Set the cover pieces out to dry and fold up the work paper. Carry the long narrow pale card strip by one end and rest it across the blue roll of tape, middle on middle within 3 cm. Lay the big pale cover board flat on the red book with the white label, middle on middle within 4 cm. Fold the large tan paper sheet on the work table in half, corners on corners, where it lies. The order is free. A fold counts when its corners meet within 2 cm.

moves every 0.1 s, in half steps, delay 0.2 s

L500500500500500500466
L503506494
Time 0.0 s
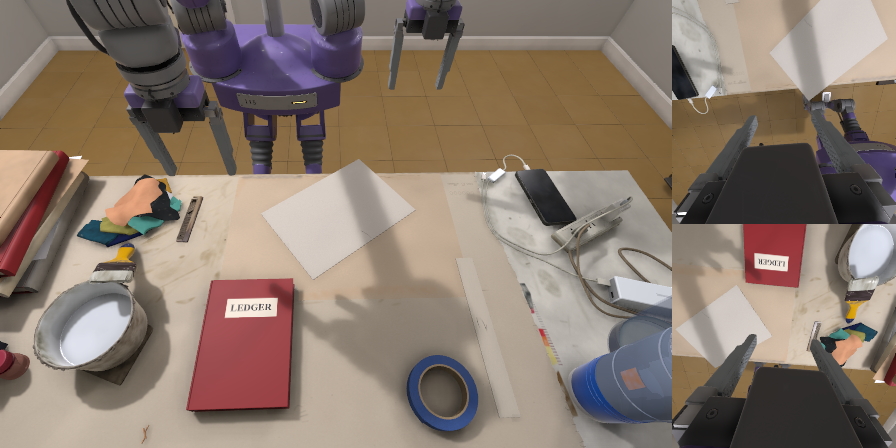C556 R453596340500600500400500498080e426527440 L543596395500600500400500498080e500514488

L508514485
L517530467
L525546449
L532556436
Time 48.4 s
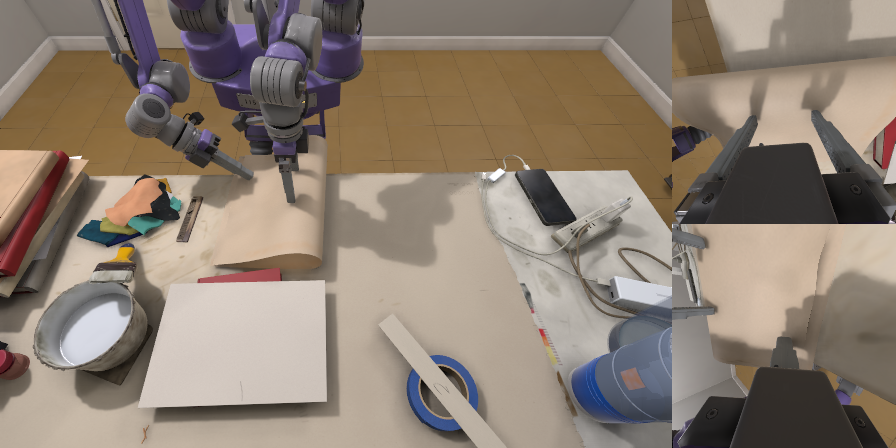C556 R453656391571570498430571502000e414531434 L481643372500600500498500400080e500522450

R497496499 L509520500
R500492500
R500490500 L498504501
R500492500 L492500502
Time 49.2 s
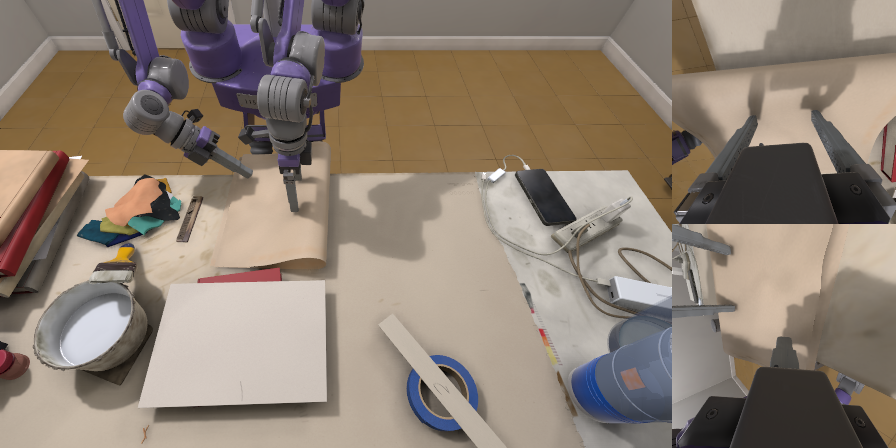C556 R453654391571571498429571502000e414529436 L482648372500600500498500400080e500524447

R500512500
R500512500
R500510500
hold
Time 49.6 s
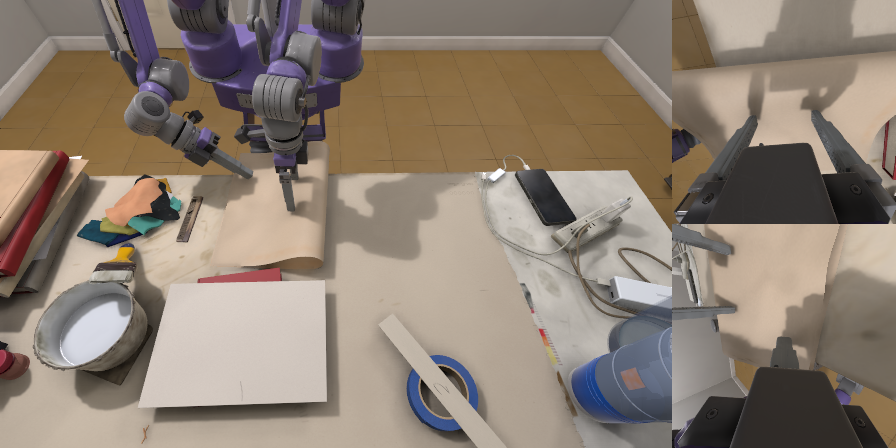C556 R453655391571571498429571502000e414530434 L481648372500600500498500400080e499524447

hold
hold
hold
hold
L504486498
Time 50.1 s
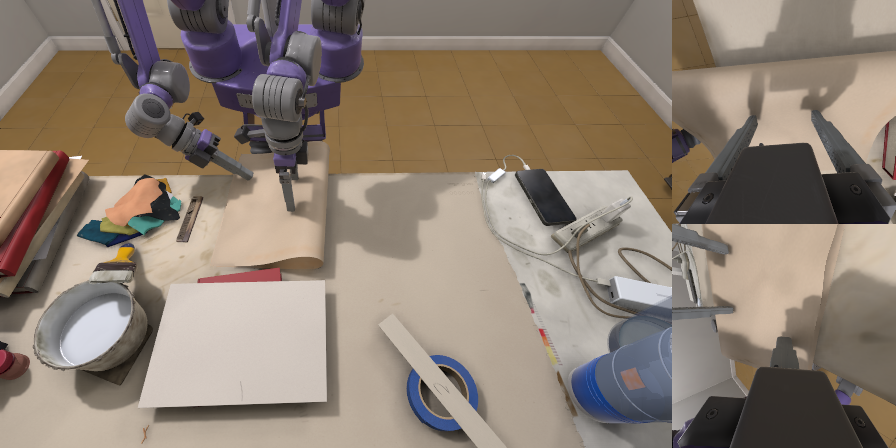C556 R453656391571570498430571502000e413531434 L481648372500600500498500400080e499524447

L510470497
L529460494
L547460491
L558484490
L559514492
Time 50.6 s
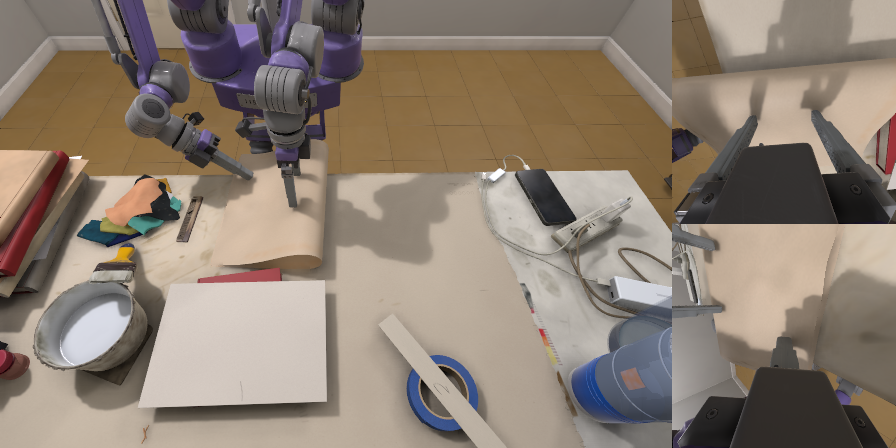C556 R453656391571570498430571502000e413531434 L485642371500600500498500400080e502521452

L546544494
L533560499
L524562499
L520552499
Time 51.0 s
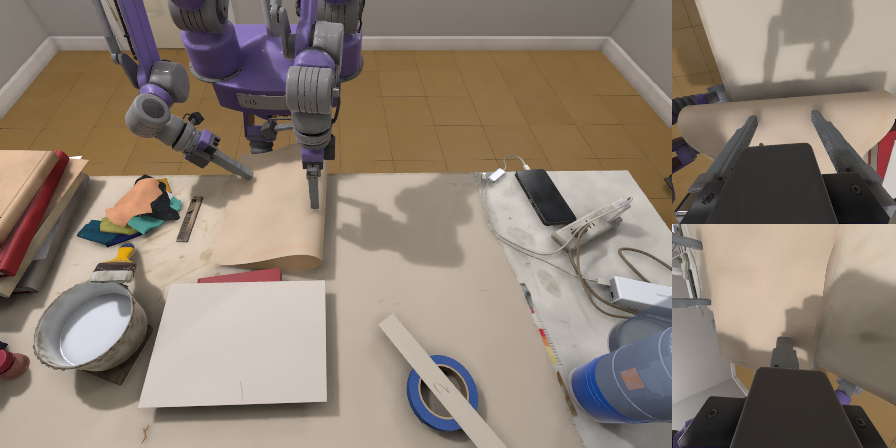C556 R453656391571570498430571502000e413531434 L496647370500600500498500400080e503523447

L513534500
L509514500
L504480498
L500450496
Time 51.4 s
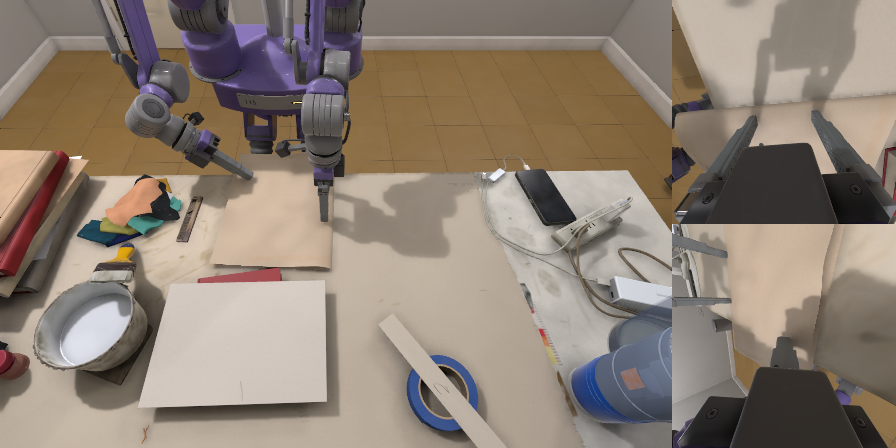C556 R453656391571570498430571502000e413531434 L499656370500600500498500400080e504526442

L496436479
L491440457
L488460430
L487484410
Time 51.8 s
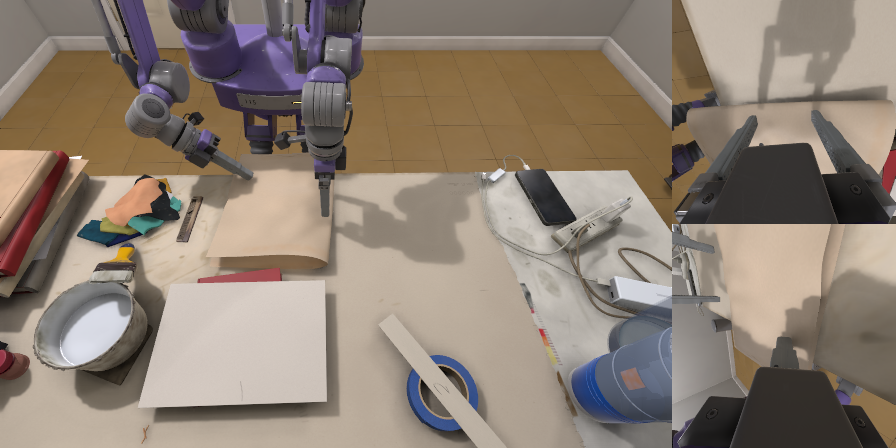C556 R453656391571570498430571502000e413531434 L499646367500600500498500400080e504523447

L490506411
L493522425
L498540454
L505556479
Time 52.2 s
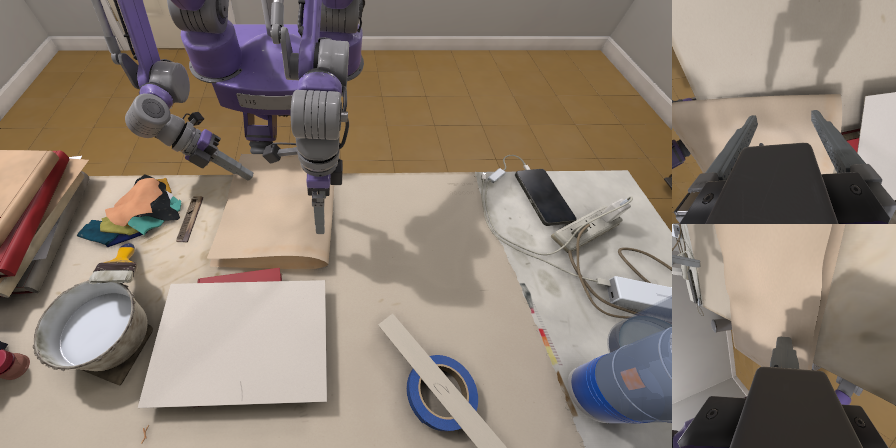C556 R453656391571570498430571502000e413531434 L497643349500600501498501400080e503531435

L510556493
L510546497
L509524500
L505500502
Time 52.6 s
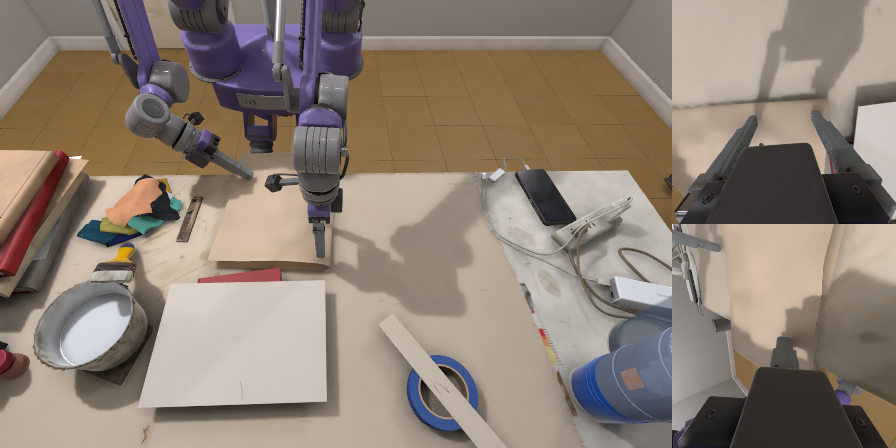C556 R453656391571570498430571502000e413531434 L498654345500600500498500400080e503537429

L503466501
L500440500
L497440499
L497458499
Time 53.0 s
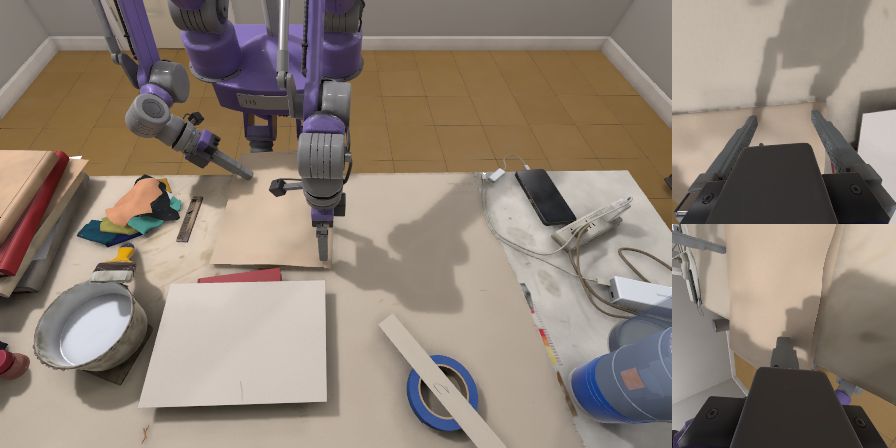C556 R453656391571570498430571502000e413531434 L499651345500600500498500400080e504534431

L500478500
hold
hold
hold
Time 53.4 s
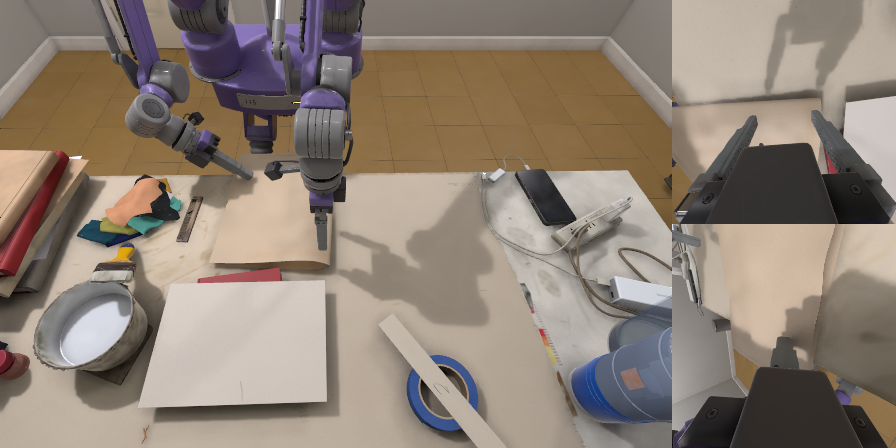C556 R453656391571570498430571502000e413531434 L499643345500600500498500400080e504532434

hold
hold
hold
hold
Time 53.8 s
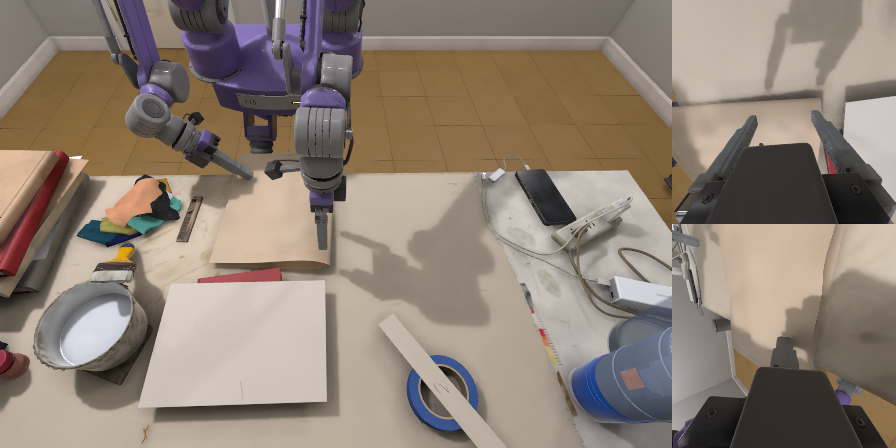C556 R453656391571570498430571502000e413531434 L499643345500600500498500400080e504532434

hold
hold
L478500496504500500500
L452498491509500500500
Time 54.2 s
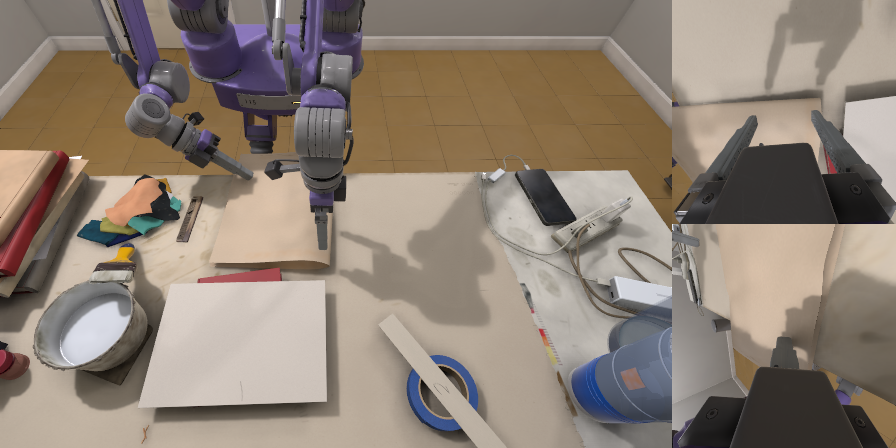C556 R453656391571570498430571502000e413531434 L499643345500600500498500400080e504532434

L426498487513502500500
L409498484518500500500
L399498483521500501500
L403500483519500502500
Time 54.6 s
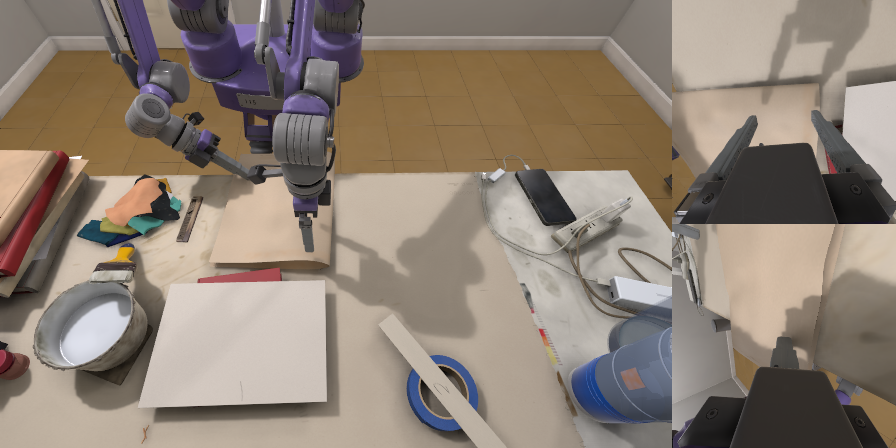C556 R453656391571570498430571502000e413531434 L487643343500600508497508400080e499537428

L427512486514500502500
L454524490508500503500
L478532493
L495534494
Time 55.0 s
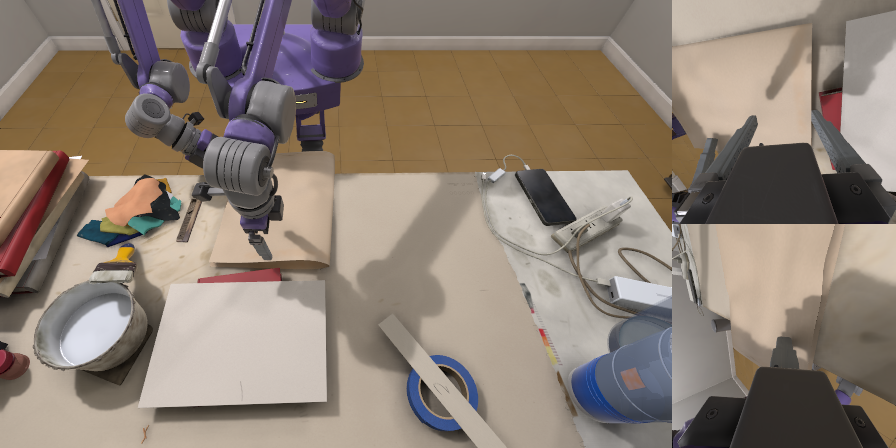C556 R453656391571570498430571502000e413531434 L469644340500598520497520402080e492547420

L501524488500500500500
L502510481
L501502475
L500502470
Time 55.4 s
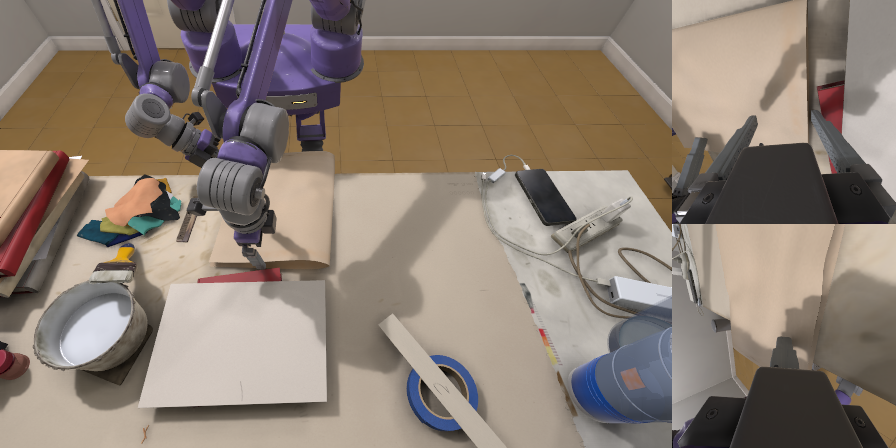C556 R453656391571570498430571502000e413531434 L468650338499598521497521402079e491551418

L501500472
L501496479
L500478496
L499462512
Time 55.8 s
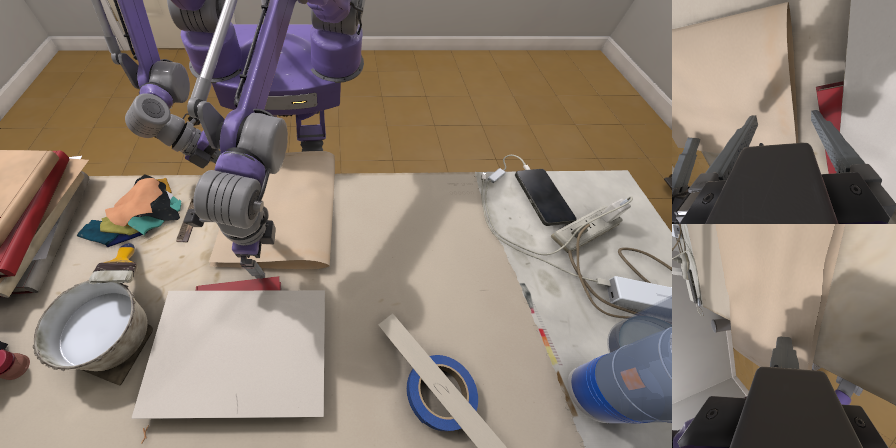C556 R453656391571570498430571502000e413531434 L468650332499598521497521402080e491556415

L498458519
L499464516
L499480507
hold
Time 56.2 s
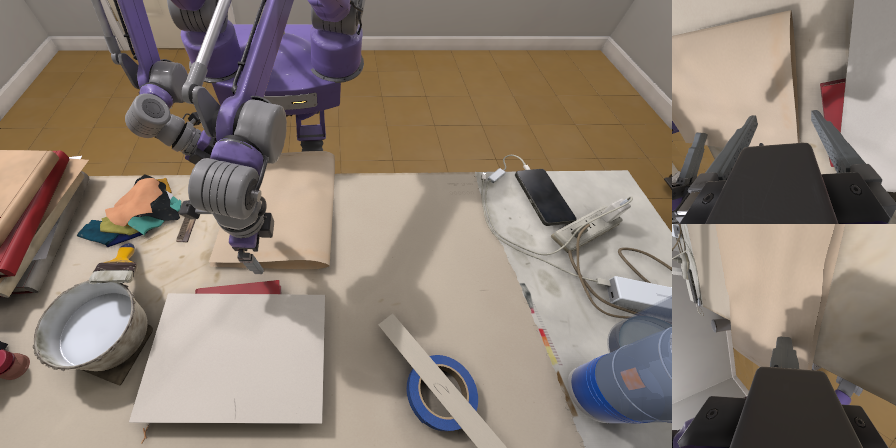C556 R453656391571570498430571502000e413531434 L468643334499598520497520402080e492550418

L500500500
hold
L502500504
L508502512
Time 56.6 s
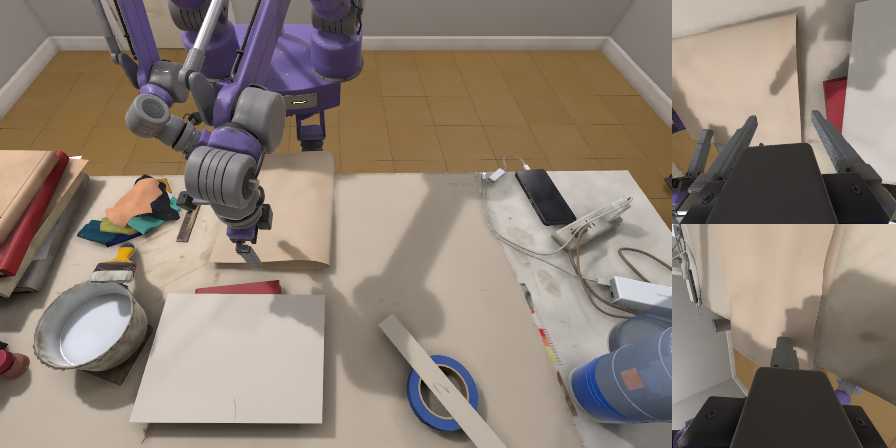C556 R453656391571570498430571502000e413531434 L468641335499598520497520402080e492550419

L517502527497500499500
L530502550493500499500
L541502571491500500500
L550502584489500501500
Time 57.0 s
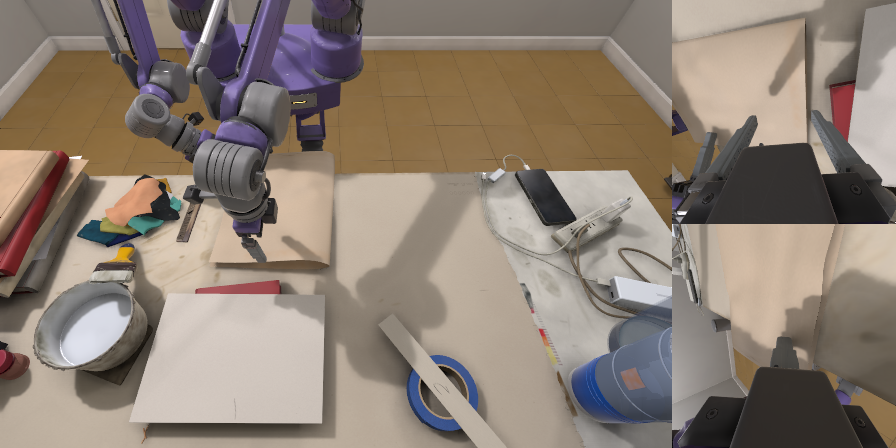C556 R453656391571570498430571502000e413531434 L471641341500598518497518402080e494543424

L552502588488500499500
L553502590490500498500
L552502588490500498500
L552504588488500499500
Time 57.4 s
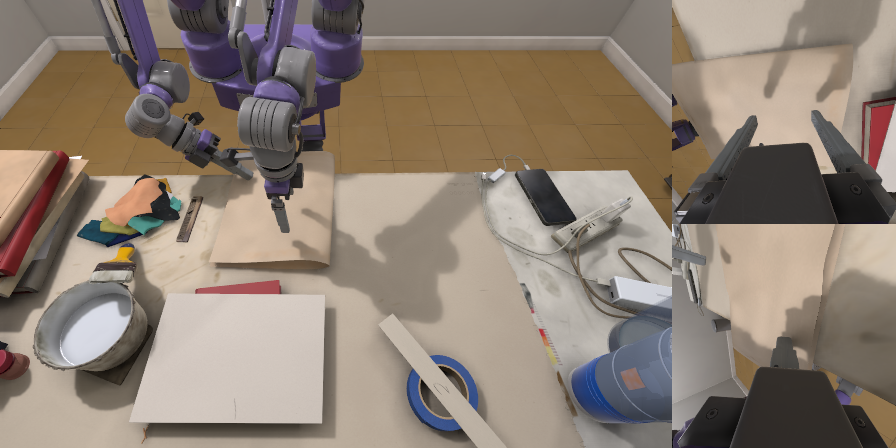C556 R453656391571570498430571502000e413531434 L482642360500600510497510401080e499528440

L551506586491500500500
L548514574493500499500
L541526558493500499500
L531544538
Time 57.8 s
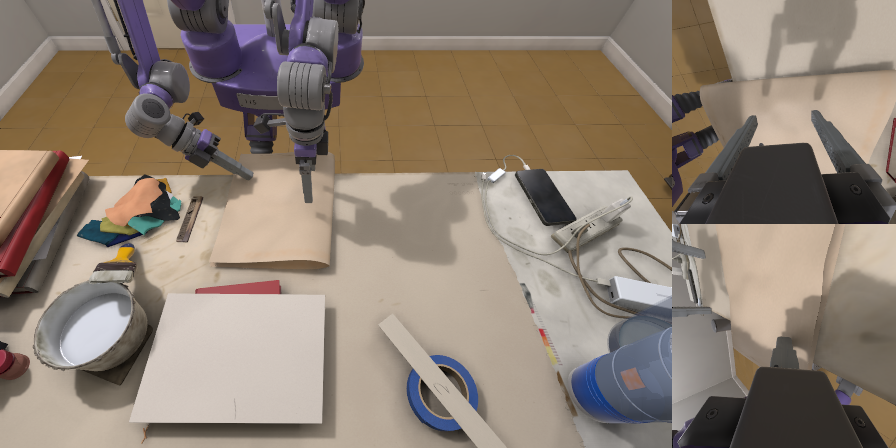C556 R453656391571570498430571502000e413531434 L493643377500600502497502400080e503520455

L524554519
L516552505
L514542502
R501504497 L511528499
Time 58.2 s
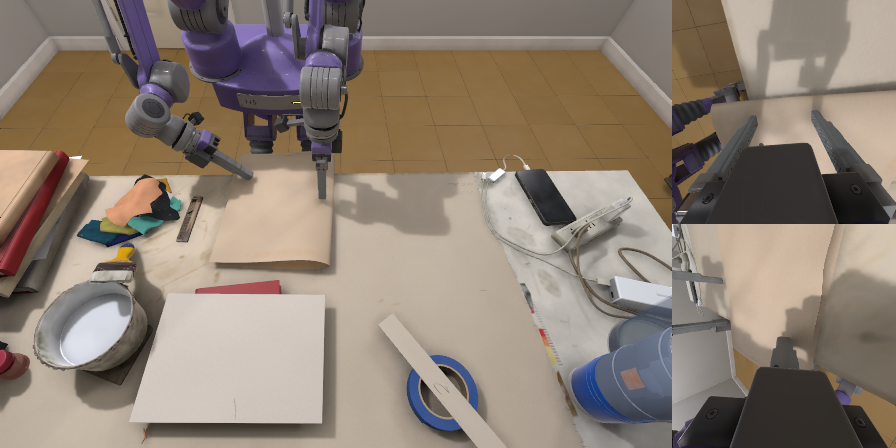C556 R453656391571570498430571502000e413531434 L498654383500600500497500400080e504521451

R503504492 L511518494500498500500
R507504483501496502500 L511510487500496500500
R511504474501494502500 L513504482500494500500
R514504466500494500500 L515504477500494500500
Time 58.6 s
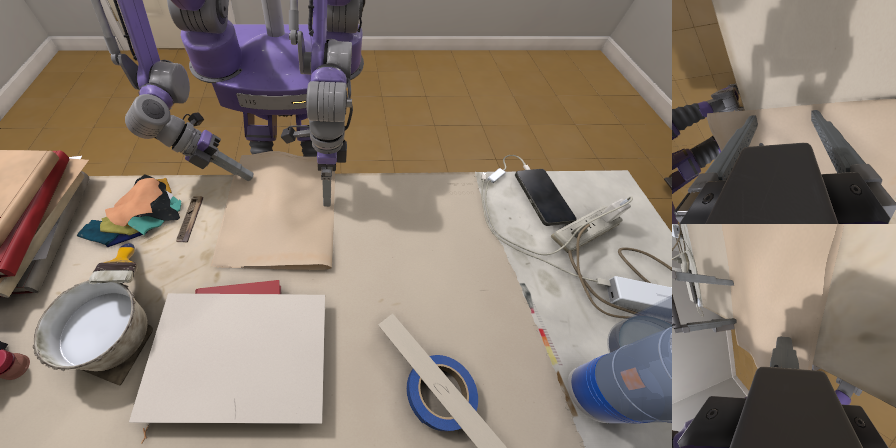C556 R453656390571570499430571501000e414531433 L501658382500600500498500400080e505523447

R516504465500494500500 L517504476500494500500
R513504468498494501500 L514504479500494500500
R510504477 L511504486
L504504491499498498500
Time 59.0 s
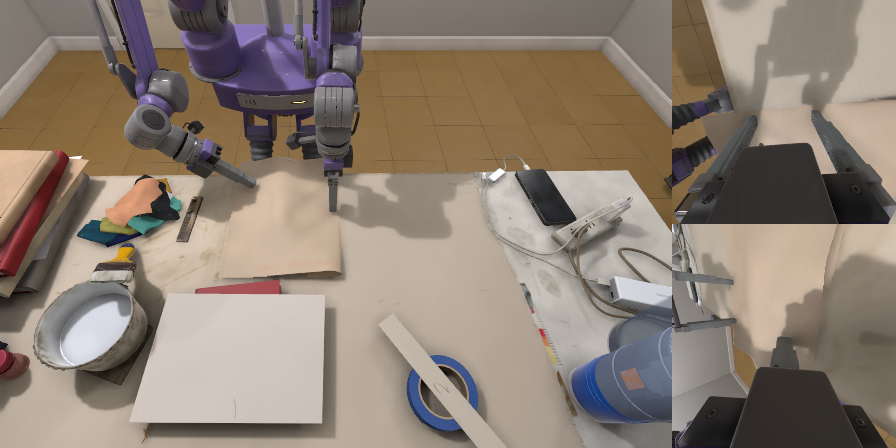C556 R456656384571570502430571498000e415533431 L504658378499600500503500400080e505525445

R502504495
L501504497
L501504497500500500500
hold
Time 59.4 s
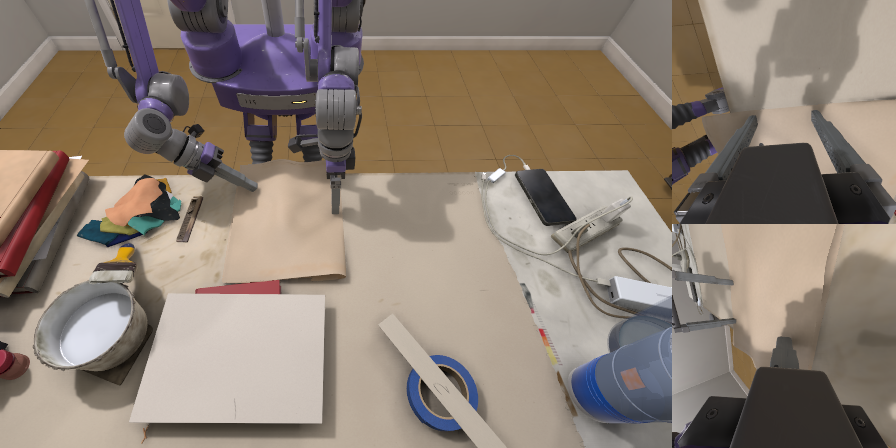C556 R456656382571570502430571497000e415533431 L504658377500600500504500400080e505525444

R501504497501500502500
hold
hold
L502492499
L502480499
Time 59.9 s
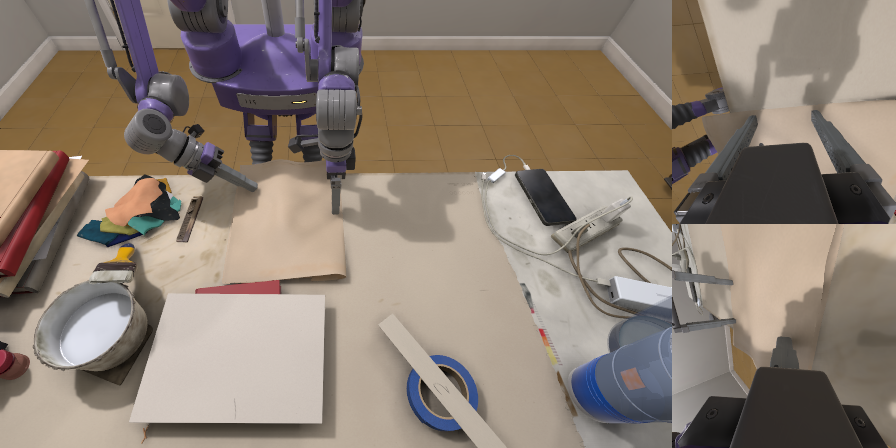C556 R456656382571571503429571497000e415533431 L504658377500600500504500400080e505525444

R499500498 L505458502
R497492499 L510440506
R492472502 L525432518
R485452506 L539430532
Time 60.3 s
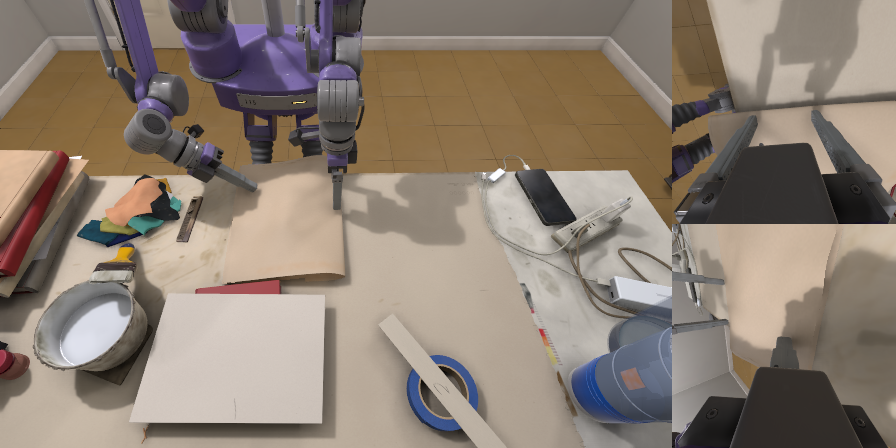C556 R456655382571571503429571498000e415533431 L506649377500600500504500400080e506521451

R473442517 L553432545
R460438532 L560434555
R448440547 L561438556
R442442557 L558442551
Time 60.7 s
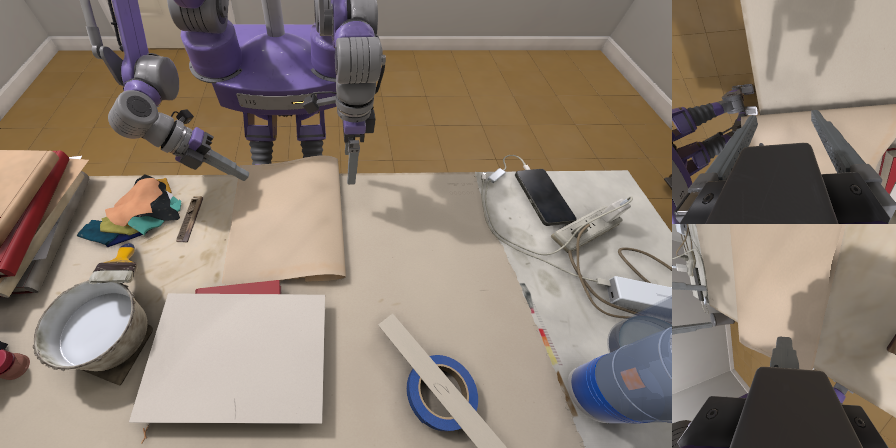C556 R450644385570571503429570498000e414525443 L516635386500600500504500400080e506515469

R440446558 L544456538
R444450554 L529472526
R458464540 L513488511
R474476527 L504496503
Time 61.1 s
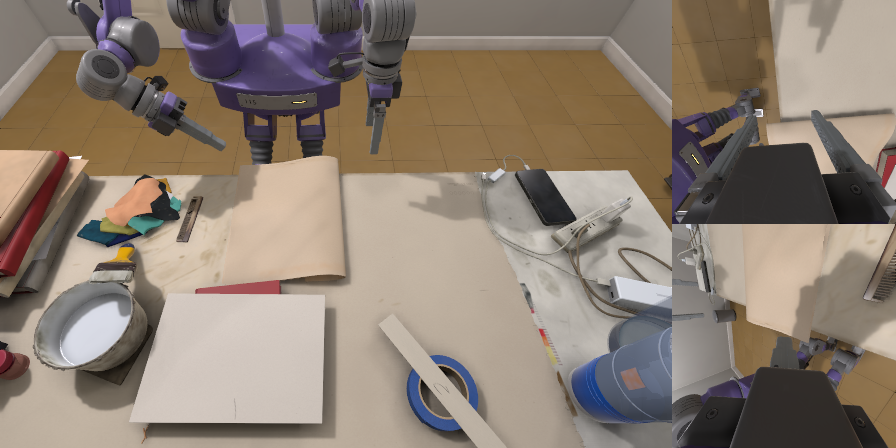C556 R438632397570571502429570498000e414517460 L526625395500600500504500400080e504514482

R487490514
hold
R500500500
hold
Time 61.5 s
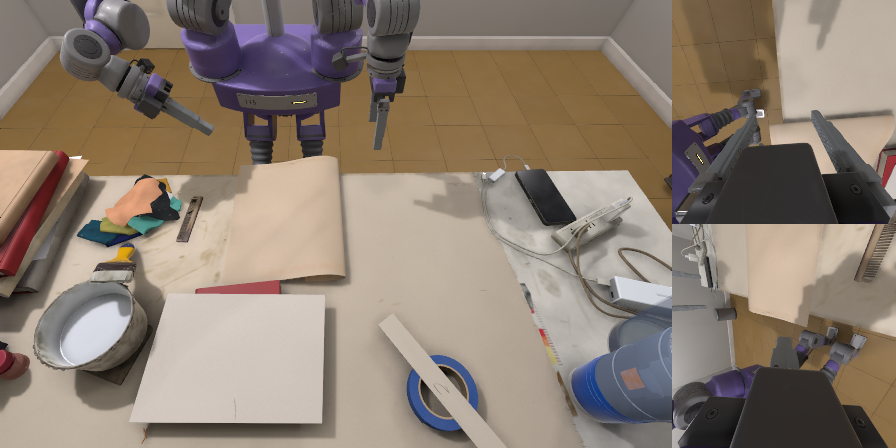C556 R434629401570571503429570497000e415516465 L526624395500600500504500400080e504514482

R500500500500500500540
R500500500500500500540
R500500500500500500540
R500500500500500500540
R500500500500500500540
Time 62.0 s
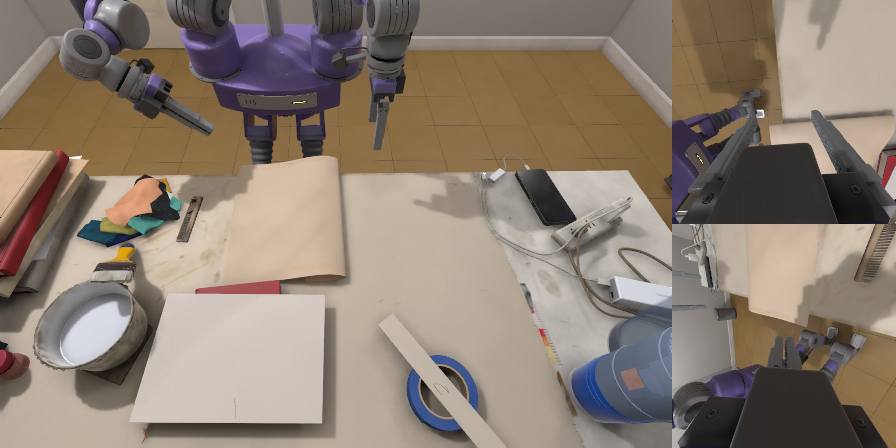C556 R434628401570571503429570497017e415516465 L526624395500600500504500400080e504514482

R500500500500500500540
R500500500500500500534
hold
hold
